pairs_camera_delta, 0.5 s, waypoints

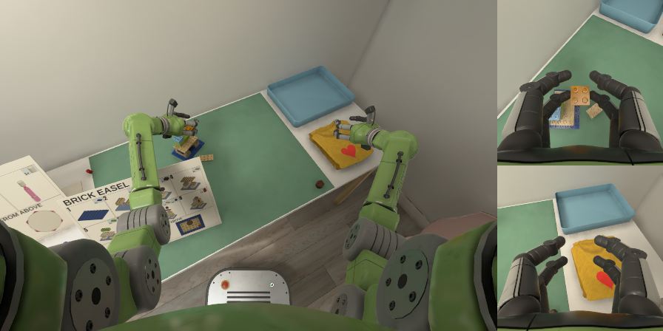R 359 -150 833, -21 -40 89, 97 -23 13, 42, tips 19 -29 147, 18 29 146, -18 29 147, -18 -29 147. L -231 -168 890, 38 -22 90, 86 43 -26, 26, tips 18 21 147, 18 -21 146, -18 -21 147, -18 22 147. Base. Head 0 60. Camera 869, 0 -50 -87

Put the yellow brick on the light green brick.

R: position x=-1 y=+0 z=+0 thumb thumb_x=+0 thumb_y=-1 thumb_z=+0 index index_x=+0 index_y=+0 index_z=+0 middle middle_x=+0 middle_y=-1 middle_z=-1 ring ring_x=+0 ring_y=+0 ring_z=+0 | L: position x=-55 y=-3 z=+66 rotation rx=+0.4 ry=+0.2 rz=+1.2 grip=+1 thumb thumb_x=+0 thumb_y=+0 thumb_z=+0 index index_x=+0 index_y=+0 index_z=+0 middle middle_x=+0 middle_y=+9 middle_z=-3 ring ring_x=+0 ring_y=-9 ring_z=-2 | base forward=+0 left=+0 turn_left=+0.0
